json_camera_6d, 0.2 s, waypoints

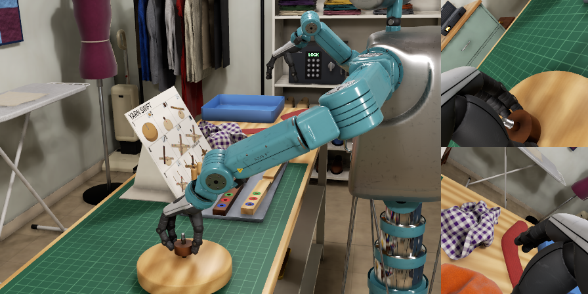R 225 -255 1957, 2 95 30, -77 -17 61, 96, tips 15 -12 123, 21 106 124, 4 106 125. L -82 215 1172, 2 95 30, 86 13 -50, 39, tips 16 -18 124, 21 -72 125, 4 -71 124. Base. Camera 624, -3 -95 -30
{"right": {"position": [0.225, -0.255, 1.957], "rotation": [-0.632, 0.245, -0.735, -0.774, -0.169, 0.610], "gripper": 0.096, "thumb": [0.015, -0.012, 0.123], "index": [0.021, 0.106, 0.124], "middle": [0.004, 0.106, 0.125]}, "left": {"position": [-0.082, 0.215, 1.172], "rotation": [0.517, -0.266, 0.813, 0.855, 0.134, -0.500], "gripper": 0.039, "thumb": [0.016, -0.018, 0.124], "index": [0.021, -0.072, 0.125], "middle": [0.004, -0.071, 0.124]}, "base": [0.000, 0.000, 0.000]}

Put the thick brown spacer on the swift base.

{"right": {"position": [0.226, -0.256, 1.957], "rotation": [-0.632, 0.244, -0.735, -0.774, -0.169, 0.610], "gripper": 0.096, "thumb": [0.015, -0.012, 0.123], "index": [0.021, 0.106, 0.124], "middle": [0.004, 0.106, 0.125]}, "left": {"position": [-0.083, 0.188, 1.163], "rotation": [0.517, -0.267, 0.813, 0.856, 0.134, -0.500], "gripper": 0.042, "thumb": [0.016, -0.017, 0.124], "index": [0.021, -0.073, 0.126], "middle": [0.004, -0.074, 0.124]}, "base": [0.000, 0.000, 0.000]}
